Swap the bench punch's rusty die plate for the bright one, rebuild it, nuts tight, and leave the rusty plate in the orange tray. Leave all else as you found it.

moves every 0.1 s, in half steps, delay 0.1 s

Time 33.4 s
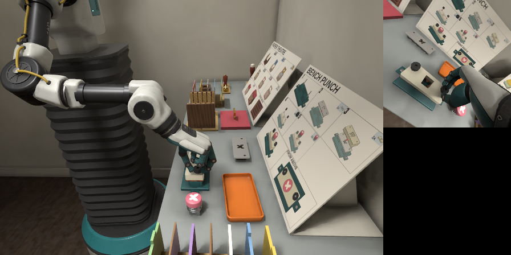C528 R496596376500600499599500515016t514532624i524563625m507563625r490543556l478542551e397534393

R499496501501424501500
R499496501501424501500
R499496501503418500500
R499496501501414501500
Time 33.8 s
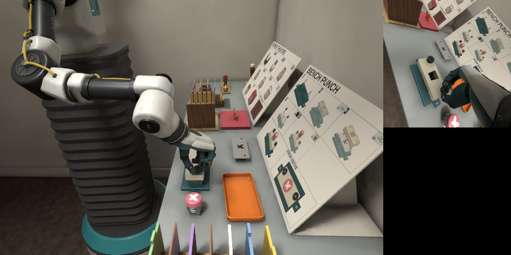C528 R496596375500600499578500562016t514532624i524563625m507562625r490543556l478542551e409531393

R497496503501416501500t501510498i499494499m499494498
R497496506500436500500t500503499i500498499m500498499
R496496504500462500500t500499500i500501500m500501500
R496496504499494501500t500498500i500504500m501504500
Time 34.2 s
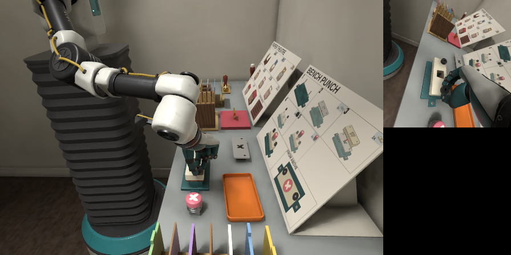C528 R497596376500600500544500590018t514530624i524563625m506562625r490543556l478542551e427528399

R496496501499522501500t500498500i500504500m500504500
R494496500497556500500i500502500m500503500
R496496501499580499500
R496494504501588499500t501498500m500501500r500499502l500499501
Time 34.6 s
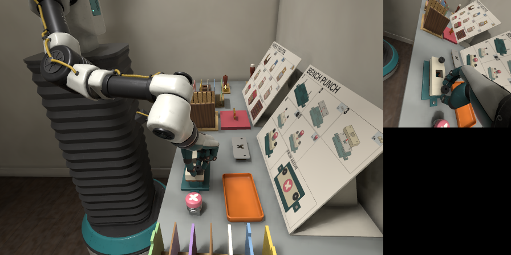C528 R496596375499600499569501573024t514528624i524566625m507567625r490543556l478542551e414531395

R498494504501588499500
R500496503499582499500t500499500i500501500
R501496504499578499500r500500502l501500501
R501496504500576497500l501500501
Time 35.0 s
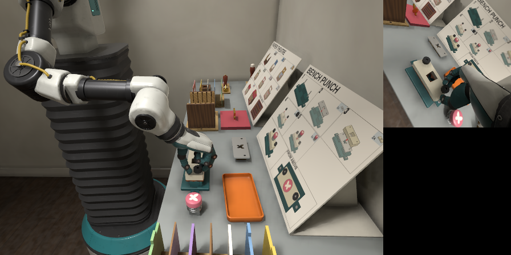C528 R496596376499600500597501523026t514527624i524567625m507567625r490542558l478541552e398532392

R501496504500576497500l501500501
R500498506499580499500t501500500r500498503l501498503
R501496504499586499500r500498503
R501498504500594500500t501499500r500499505l500498503
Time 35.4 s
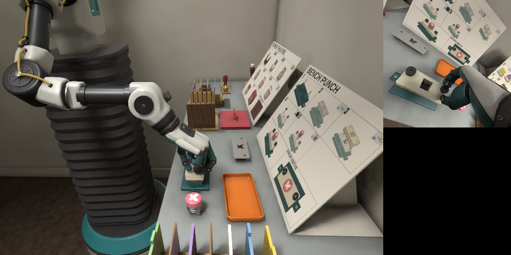C528 R496596376500600500595500470026t515527624i524567625m507567625r490540561l479539555e394540400

R503498503500604500500i499500500
R503498503499612501500r500500502l500500502
R501498504499616501500r500500502
R501498504499620501500l501500502
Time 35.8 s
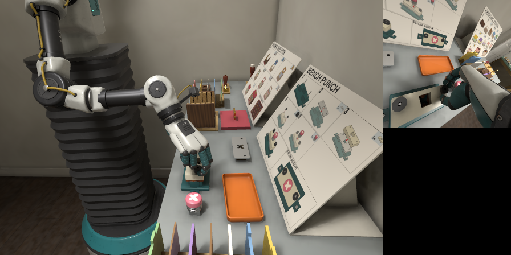C528 R496596376501600501550500414027t515526624i523567625m507567625r490540564l478539557e404550416

R501498504499620501500
R503498503500620503500t500504500i500497500m500496500r500500501l500500502
R503498503500618503500i500496500
R500496503500614503500t500504500m500496500
